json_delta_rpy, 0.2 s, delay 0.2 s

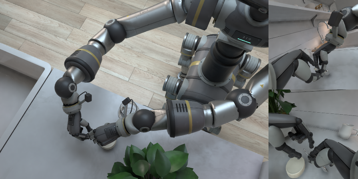R 699 -375 981, -3 59 -81, 100 5 -1, 0, tips 13 35 104, 20 42 105, 5 41 105, -8 35 48, -19 35 44. L 690 -357 1020, 9 -51 -85, -75 52 -40, 14, tips 13 -20 105, 13 -58 105, 5 -37 62, -8 -34 56, -18 -32 50. Camera 826 -140 1935, -34 -16 -93, -41 91 0

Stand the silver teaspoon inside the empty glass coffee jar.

{"left": {"position": {"x": 0.4, "y": 0.1, "z": -0.1}, "grip": 0.05, "thumb": {"thumb_x": 0.0, "thumb_y": -2.9, "thumb_z": 0.0}, "index": {"index_x": 0.0, "index_y": 3.1, "index_z": 0.1}}}
